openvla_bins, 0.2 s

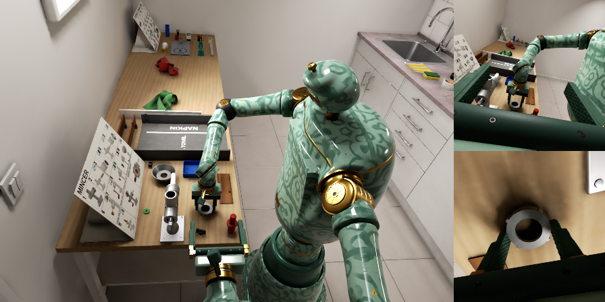R -88 230 1246, -8 76 65, -100 -2 -9, 59. L -26 192 773, -9 -65 75, 99 1 12, 110. Base. Camera 1811, 8 -76 -65

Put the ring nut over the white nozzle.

129 112 116 119 128 127 113 128 128 128 128 128 128 255 128 128 128
